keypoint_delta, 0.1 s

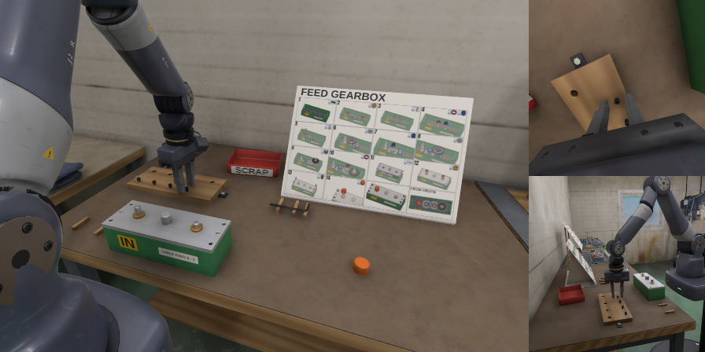R -195 358 598, 0 100 0, -40 0 -92, 30. Base. Camera 394, 1 48 88, 100 -2 0

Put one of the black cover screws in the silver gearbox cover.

R500500500489499472512499527 B500500500
